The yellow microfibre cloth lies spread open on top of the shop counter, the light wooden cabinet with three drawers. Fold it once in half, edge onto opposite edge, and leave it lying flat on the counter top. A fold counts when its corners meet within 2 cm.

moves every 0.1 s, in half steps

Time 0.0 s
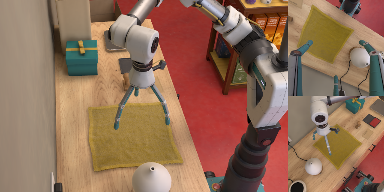C543 R507728470500600500516500401175t500404700i583548700m417548700e536650555

R503498498
R505500497500496500500t500506500i495497500m505497500
R510504497500490500500t500512500i490494500m510494500
R516512496500480500500t500512500i490494500m510494500
R525518495500470500500t500511500i491495500m509495500
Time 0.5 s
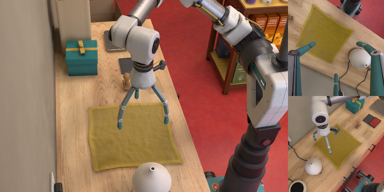C543 R508729470500600500520500402157t500415700i573542700m427542700e535651555

R531524494500462500500t500511500i490495500m510495500
R535526492500456500500t500511500i491495500m509495500
R535528492501454502500t500511500i491495500m509495500
R536528494500452500500t500511500i491494500m509494500
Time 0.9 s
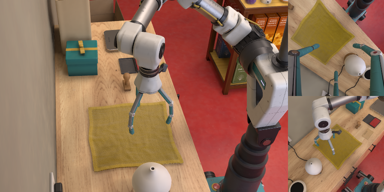C543 R513733469500600500542500409130t500430700i562536700m438536700e534653555

R536530494500452500500t500511500i491494500m509494500
R537532493500452500500t500511500i490494500m510494500
R536532491500452500500t500511500i490495500m510495500
R536532491500454500500t500511500i490495500m510495500
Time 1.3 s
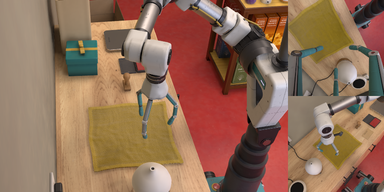C543 R518738468500600500565500424101t500445700i550528700m450529700e532656556

R537534493500454500500t500512500i490494500m510494500
R536536494500454500500t500512500i490494500m510494500
R536536494500452500500t500512500i490494500m510494500
R536536491500452500500t500512500i489494500m511494500
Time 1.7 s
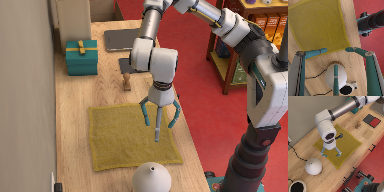C543 R523743467500600500580500441074t500458700i539522700m461522700e530659555

R536534491500452500500t500512500i489494500m511494500
R537534493500452500500t500513500i489494500m511494500
R536536494500452500500t500506500i489494500m511494500
R537536493500452500500t500505500i495497500m505497500
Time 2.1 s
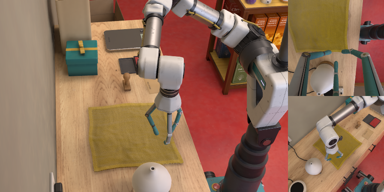C543 R530750466500600500595500468040t500475700i523514700m477514700e527663554

R537536493500452500500i499499499m501499499e490520490
R537536493500454500500t500507498i494496498m506496498
R536534494500454500500t500501500i498499500m502499500
R536534494500454500500t500499500
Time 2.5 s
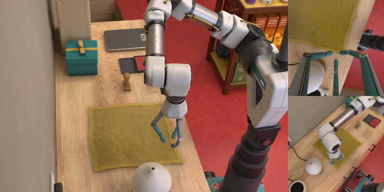C543 R535756465500600500600500494028t500480699i518510699m482510699e526666552

R536536491500452500500
R536536491500452500500
R535534492500454500500
R533532493500456500500
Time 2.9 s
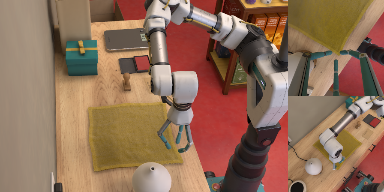C543 R541762464500600500598500521031t500478699i519511700m481511700e524670549

R529528495500462500500
R525524495500468500500
R519516496500478500500
hold
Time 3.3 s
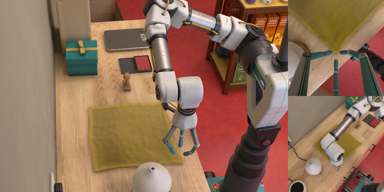C543 R544767464500600500592500539031t500478699i519511700m481511700e523673547

hold
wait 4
R503498496
hold
hold
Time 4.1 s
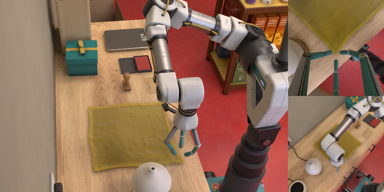C543 R545767464500600500591500541031t500478699i519511700m481511700e523673547

R503498498
hold
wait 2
R503512498
R503526496
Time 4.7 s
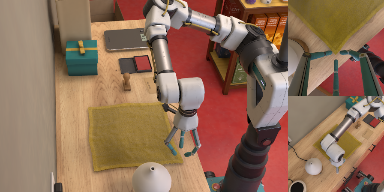C543 R545768463500600500591500541031t500478699i519511700m481511700e523673547

R504546495501498502500
R506556494
R506556494
R506548494500498500500
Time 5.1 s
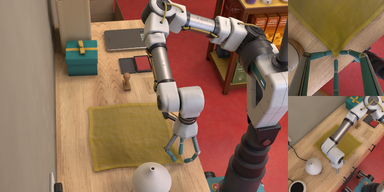C543 R546775463500600500591500542031t500478699i519511700m481511700e521677544

R505532497
hold
hold
hold
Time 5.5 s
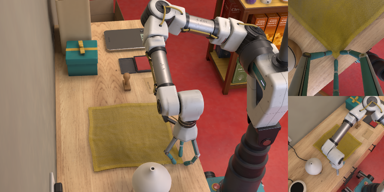C543 R546779463500600500591500542032t500478699i519511699m481511700e521679543

R501504497t500504500i496498500m504497500
R500502500
Rt500504500m504497500
R500502500t500504500i497498500m505498500
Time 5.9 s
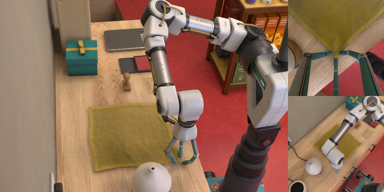C543 R546779463500600500591500542024t500481699i516510699m485508700e521679543

Rt500504500i497497500m505498500
Rt500504500m505498500
Rt500504501i497498501m504497500
Rt500504501i497498501m504497500
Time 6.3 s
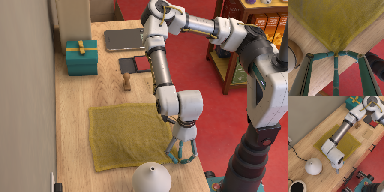C543 R545779463500600500591500542014t500486700i513508699m491505700e521679544

Rt500505500i496498500m504497500
Rt500506500i495497500m505497500
Rt500506500m505497500
Rt500501500i496497500m506497500
Ri495497500m507496499
Ri494496499m507495498
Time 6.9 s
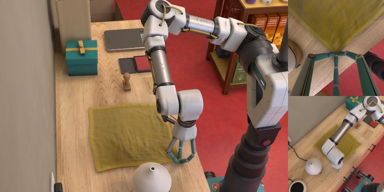C543 R545779463500600500591500542007t500489700i510506700m494504701e521679544

Rt500505498i496498498m506496497
R500500504500504500500t500509497i490495496m512493495
R498492513500510500500t500513495i485492494m517491492
R494478526500520500500t500514495i484491493m518490491e504476537
R490464540500530500500e507472549
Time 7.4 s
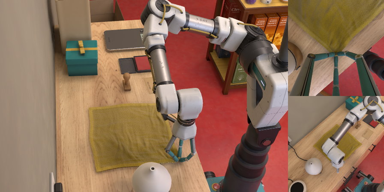C543 R545778465500600500592500538004t500490699i509504700m495503701e521678546

R486450549500538500500i485492494e511460565
R485442559500544500500m517490492e512464576
R482438563500548500500e517462580
R483438564500548500500
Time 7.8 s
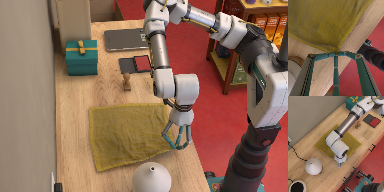C543 R542770474500600500599500516004t500490699i509504699m496503700e523671557

R485436563502548499500
R485436563502548499500
R487438562502550499500
R486440565502550499500
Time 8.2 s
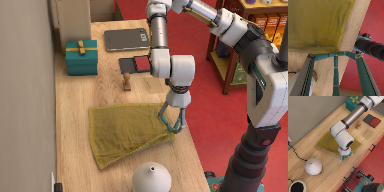C543 R539761483500600500600500492004t500491699i510504699m496503700e527666570

R488448564500550500500
R489458566500548500500
R490472565500548500500
R490484565503548501500
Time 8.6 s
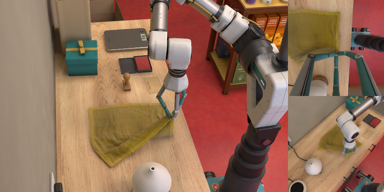C543 R537752495500600499592500462004t500491699i510503699m496503700e532662583

R492494564502548499500e531494568
R493498566502548499500
R495508565502550499500
R498522565503550501500
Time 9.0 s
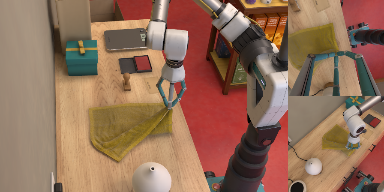C543 R535752505500600500581500441004t500491699i510503699m496504700e537662593

R498538565503550501500
R498552565501548502500
R498558563500546500500
R499558560500544500500
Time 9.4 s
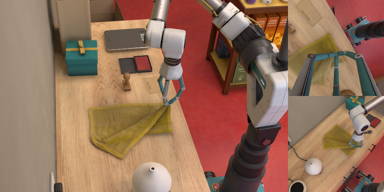C543 R534758516500600500561500421004t500491699i510503699m496504700e541665603

R500550550500536500500
R501538538500528500500
R502524524500518500500
hold
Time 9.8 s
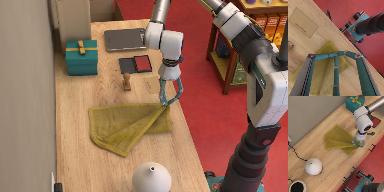C543 R534767525500600500543500410004t500491699i510503699m497504700e543669609

R504504503501504502500
hold
R503498498
hold
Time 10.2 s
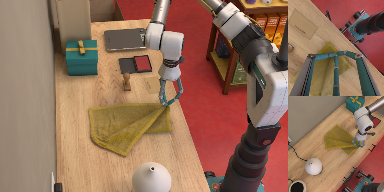C543 R534768525500600500541500409004t500491699i510503699m497504700e543670610

R501498502497500502500
R503498510488500507500
R506500519476500514500
R508504527468500520500
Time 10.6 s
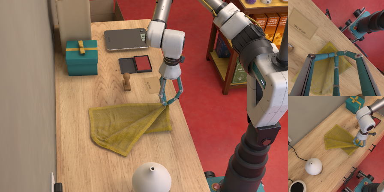C543 R534768526497600494542496409004t500491699i510503699m497504700e546672615

R509510529463500523500
R508516527463500523500e606612624
R507522526463500523500
R509528525463500523500
